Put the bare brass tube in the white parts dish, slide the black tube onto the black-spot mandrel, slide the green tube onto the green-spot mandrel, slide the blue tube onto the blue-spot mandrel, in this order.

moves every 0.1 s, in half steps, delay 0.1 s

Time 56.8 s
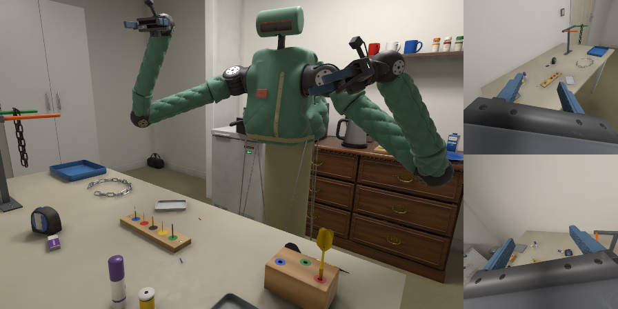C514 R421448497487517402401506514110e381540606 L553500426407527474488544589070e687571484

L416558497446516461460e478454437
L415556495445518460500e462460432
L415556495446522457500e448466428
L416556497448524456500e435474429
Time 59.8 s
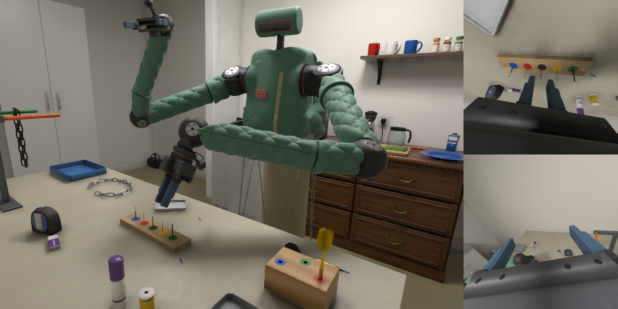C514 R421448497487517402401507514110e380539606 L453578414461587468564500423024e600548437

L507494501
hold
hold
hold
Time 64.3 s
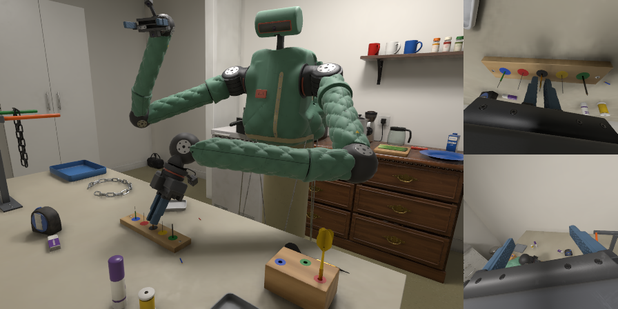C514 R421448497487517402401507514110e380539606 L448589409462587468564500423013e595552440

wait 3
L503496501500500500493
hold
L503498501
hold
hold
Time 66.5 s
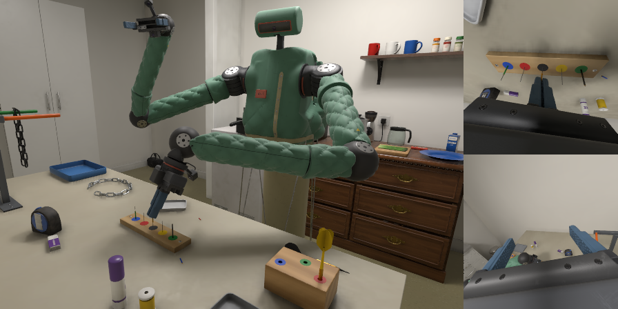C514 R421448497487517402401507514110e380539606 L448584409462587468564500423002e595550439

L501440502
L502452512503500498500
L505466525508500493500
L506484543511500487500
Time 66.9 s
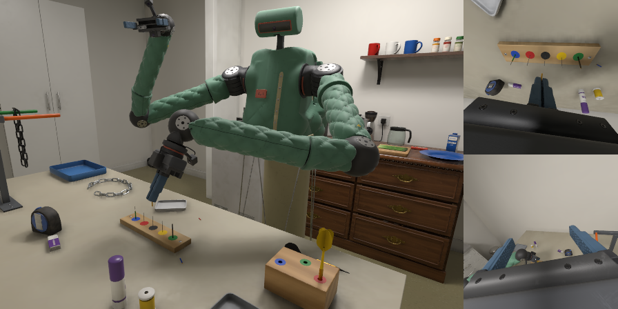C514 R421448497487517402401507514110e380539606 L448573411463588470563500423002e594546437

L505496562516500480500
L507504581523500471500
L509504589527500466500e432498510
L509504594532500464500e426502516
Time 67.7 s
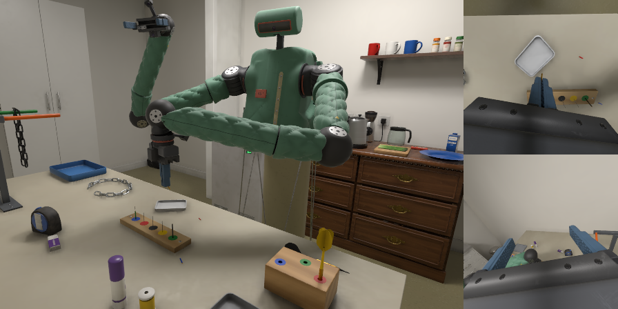C514 R420448497487517402401507514110e380539606 L451576444504600503563499423002e575540438

L506540536517500481500e464474502
L505548520513500486500e466486505
L502544508508500491500e472486504
L501532502504498495500e480494505
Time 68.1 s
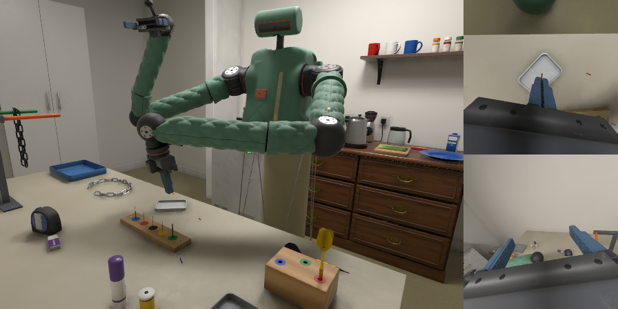C514 R421448497487517402401507514110e380539606 L451585450518597514563500422002e569532437

L503518501
hold
L503500501
hold
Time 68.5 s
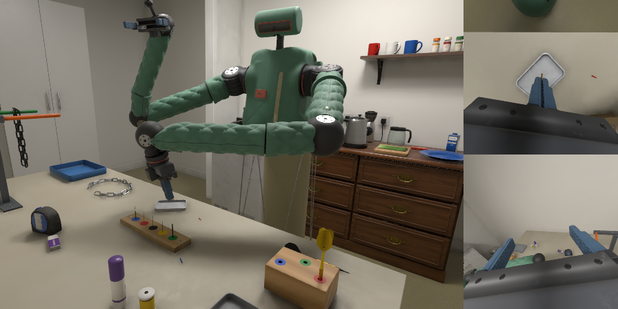C514 R421448497487517402401507514110e380539606 L451590450519597515564500423002e568532437

hold
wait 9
L503504501
L504512503
L504514503
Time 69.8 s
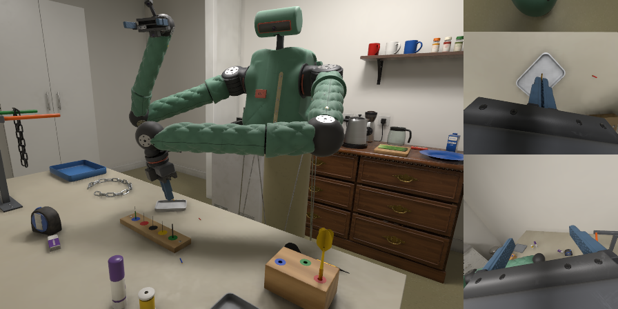C514 R421448497487517402401507514110e380539606 L451590450519597515564500423002e568532437

L503510501
L503504501
hold
hold
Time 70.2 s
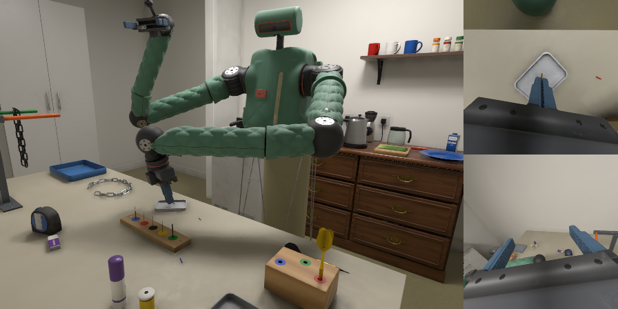C514 R421448497487517402401507514110e380539606 L451593450519597515564500423002e568533437

L503496501500500500511
hold
hold
hold
hold
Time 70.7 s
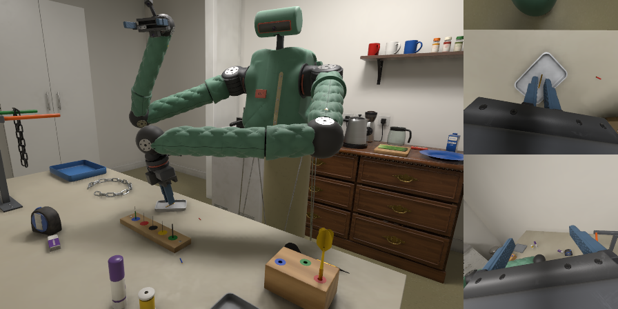C514 R421448497487517402401507514110e380539606 L451593450519597515564500423013e568533437

hold
L503482501
L503462501499500503500
L503440501495500507500
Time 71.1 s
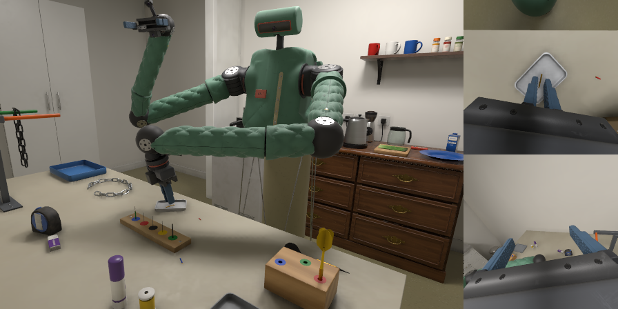C514 R421448497487517402401507514110e380539606 L451592450519597515564500423013e568533437

L503430498492500509500
L509436488491500512500
L514450472489500513500
L523468448486500517500
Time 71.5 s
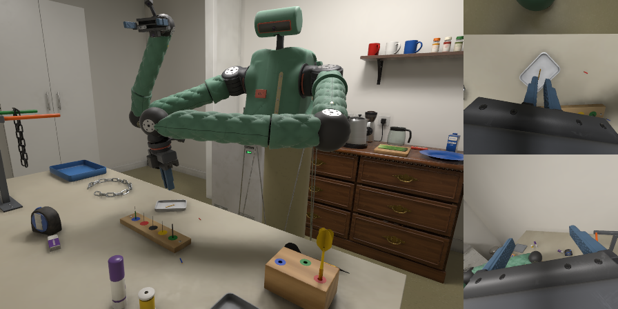C514 R421448497487517402401507514110e380539606 L452579449512599510564500423013e572526434

L531486430482500521500
L537492415478500526500
R504496500 L539492407475500530500
L539492407476502532500
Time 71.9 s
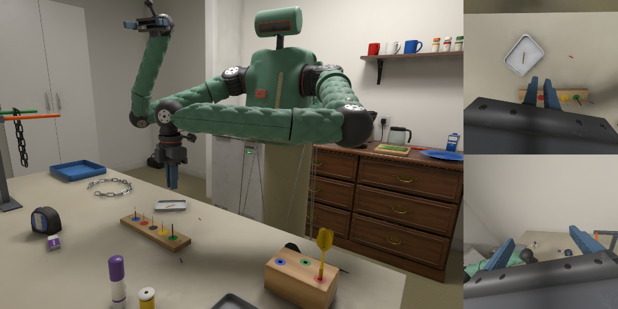C514 R421448497488517402401507514110e380539606 L457575434497600497564500423013e586523430

L540492404475500533500
L538492412476500527500
L535496419479500523500
R501498502 L524504429484500520500
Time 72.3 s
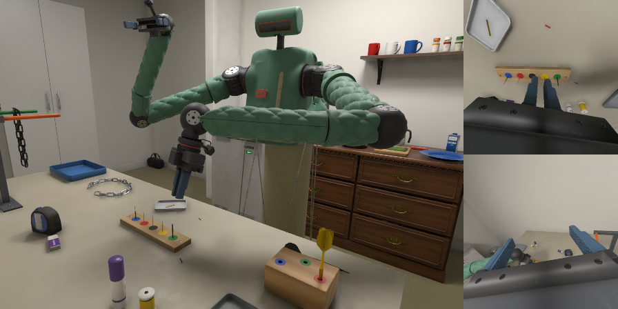C514 R421448497487517402401506514110e380539606 L464574416477595481563500423013e606523428

L515516441488500516500
L501534461491500512500
L485548474492500509500
L482552480494500506500e476540511
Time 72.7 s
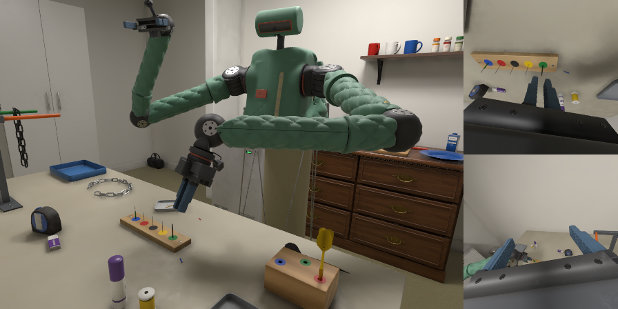C514 R421448497488517402401507514110e380540607 L468576402464589471563500423013e614526429

L484542488
L492526493
L497512495
R505496502
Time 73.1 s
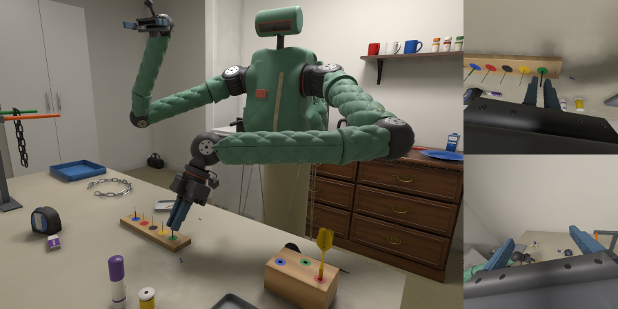C514 R420448497488517402401507514110e380540607 L464588398462587469563500422013e611532431

hold
hold
hold
L501498502
hold
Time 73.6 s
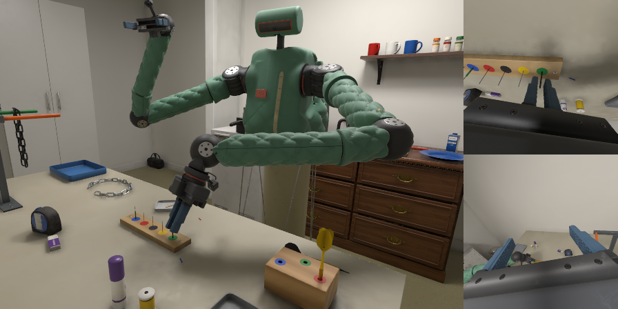C514 R420448497487517402401507514110e380540607 L464588397461587469563500423013e611532431

hold
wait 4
L503498501500500500493
hold
hold
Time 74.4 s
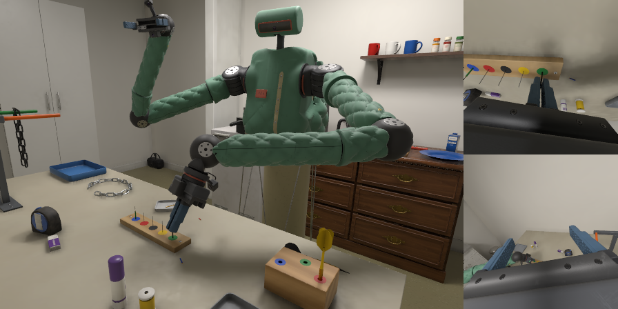C514 R420448497487517402401507514110e380540607 L464588397462587469563500423005e611532431

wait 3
L503498501500500500497
hold
hold
L503498501498500501504
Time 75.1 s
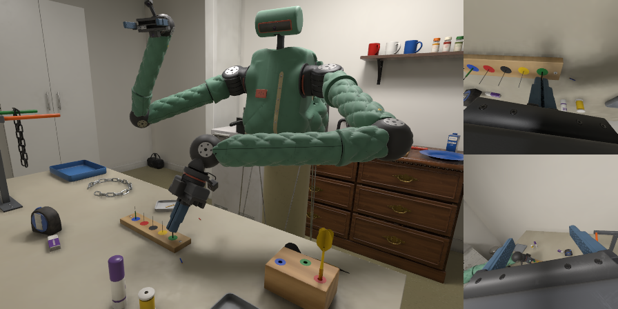C514 R421448497487517402401507514110e380540606 L464588397462587469563500423002e611532431

hold
hold
hold
R504496503
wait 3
L503488501501500502490
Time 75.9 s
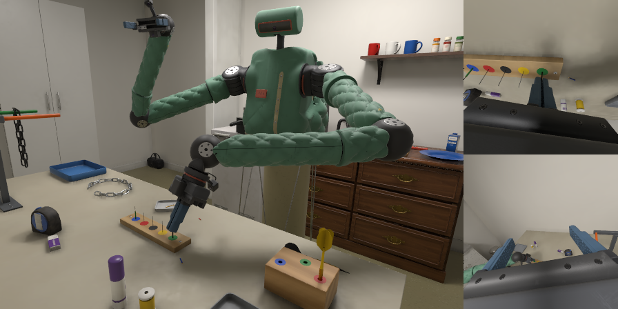C514 R420448497487517402401507514110e380540607 L464588397461586468563500423002e611532431

L503476501
L503462501500500500500
L503450501
L503442501
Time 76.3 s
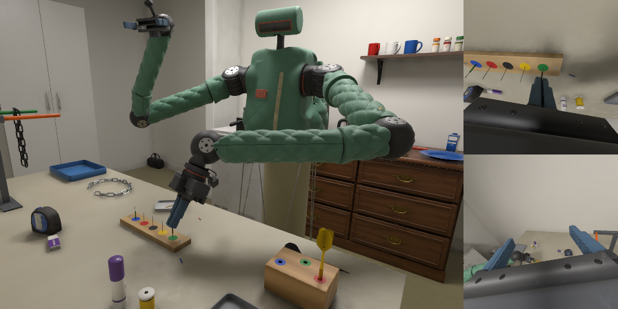C514 R421448497487517402401507514110e380540607 L464584397461586468563500423002e611531430

L501440502
L495452507
L485466513
L470484524
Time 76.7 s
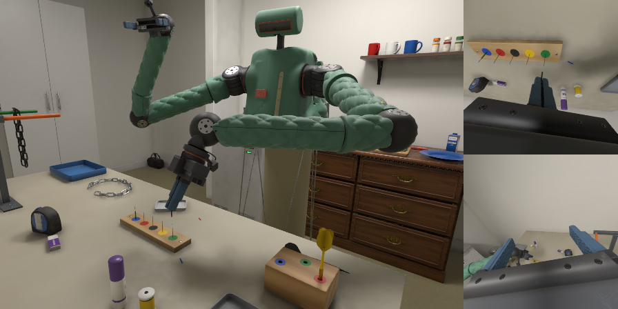C514 R421448497487517402401507514110e380540607 L463573398461586468563500422002e611526429

L453492535
L446500542
L451504539
L465516531
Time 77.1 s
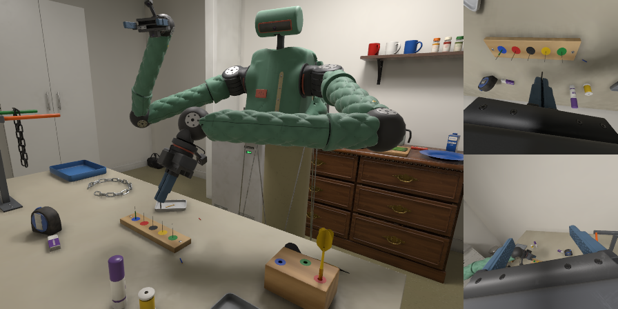C514 R420448497487517402401507514110e380540607 L454571405461586468563500423002e602526429

L480524521
L493524508
L499518503
R504496500
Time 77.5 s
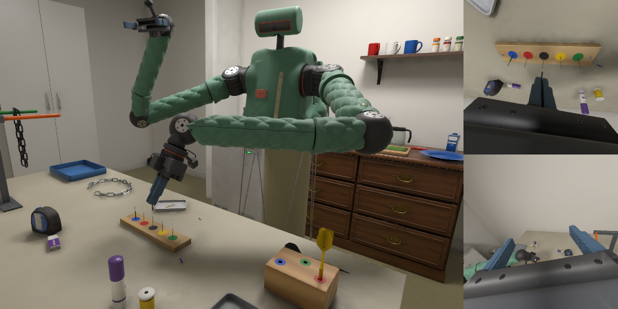C514 R420448497487517402401507514110e380539606 L448576409461586468563500423002e597528430

hold
hold
hold
L503498501
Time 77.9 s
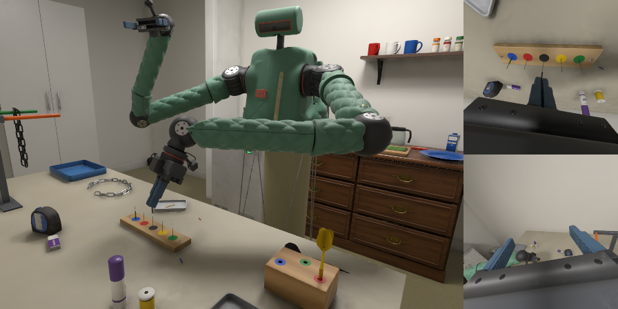C514 R420448497487517402401507514110e380539606 L448578409461586468563500422002e596529430

hold
hold
L503496501
R504496503
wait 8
L503498501
L503502501
hold
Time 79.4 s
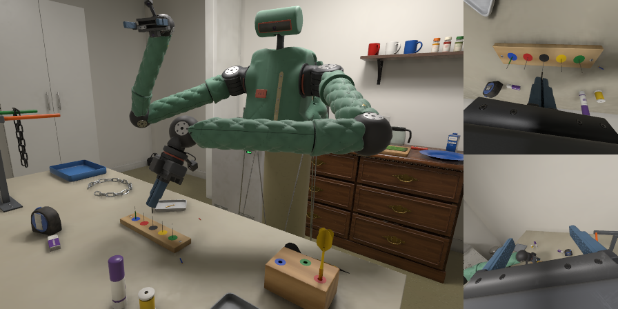C514 R420448497487517402401507514110e380539606 L448578409461586468563500423002e596529430

L501500502
L501500502
L503500501
hold
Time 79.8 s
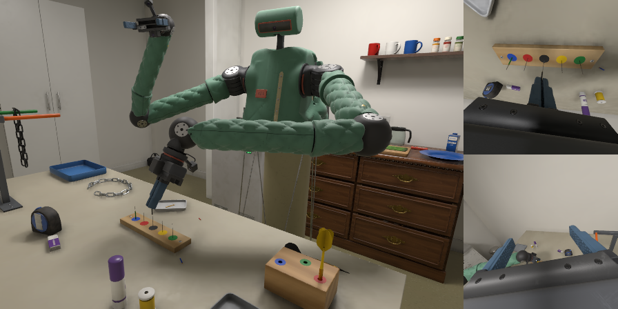C514 R420448497487517402401507514110e380539606 L448578409461586468563500423002e596529430

hold
hold
L503502501
L503506501
L501504502
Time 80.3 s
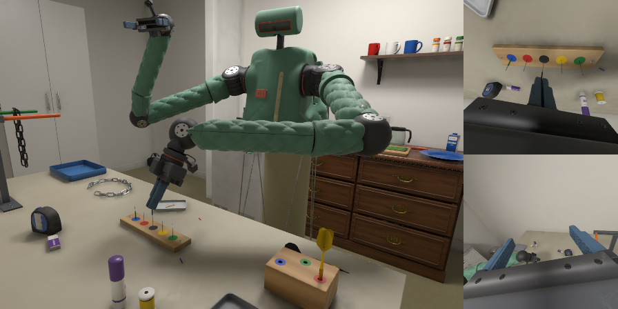C514 R420448497487517402401507514110e380539606 L448579409461586468563500423002e596529431

L499500503
hold
hold
hold
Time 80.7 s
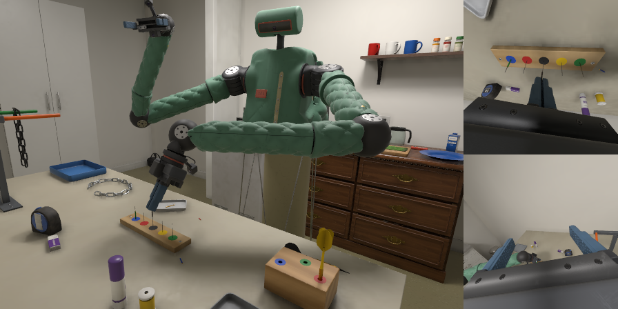C514 R421448497487517402401507514110e380539606 L448580409462587468563500423002e596530431

L501504502
L503514501
L503520501
L503522501
L503520501
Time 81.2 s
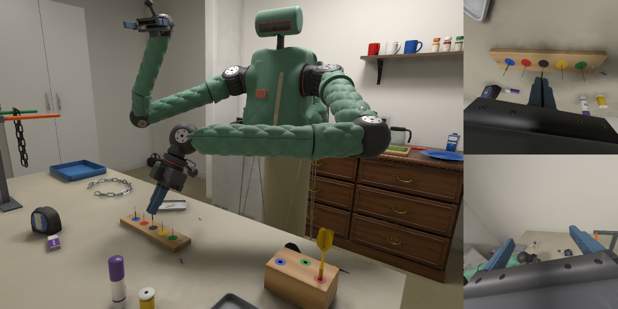C514 R420448497487517402401507514110e380540607 L448583409461586468563500422002e596531431

L503518501
L503512501
L503506501
L503502501
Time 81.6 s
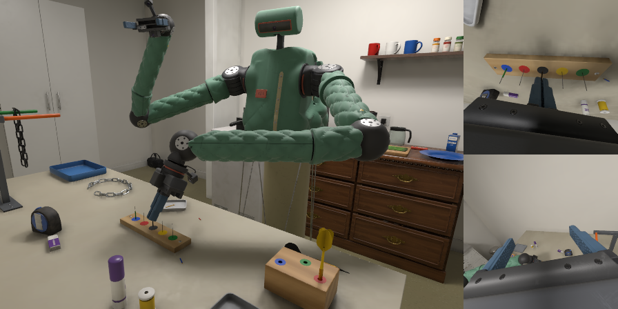C514 R420448497487517402401507514110e380539606 L448587409461586468563500423002e596533432

hold
hold
hold
L503498501500500500511
hold
